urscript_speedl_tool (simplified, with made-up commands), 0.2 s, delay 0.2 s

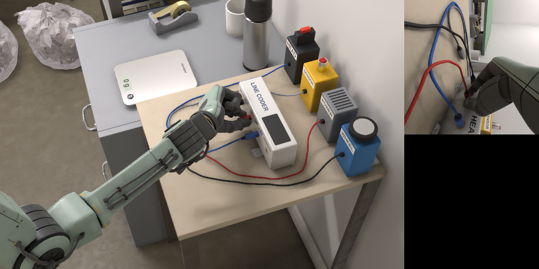R 54 980 782, 76 59 26, -31 -3 95, 0, tips 20 43 149, 22 69 151, 8 54 76, -14 51 68. Camera 1029, -3 80 60, 100 4 0

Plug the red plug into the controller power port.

speedl(in_tool([0.012, 0.000, -0.016, 0.00, 0.00, 0.00]), a=5)
rq_move(255)
set_thumb([0.000, 0.000, 0.000])
set_index([0.000, 0.000, 0.000])
set_middle([0.000, 0.000, 0.000])
set_ring([0.000, 0.000, 0.000])
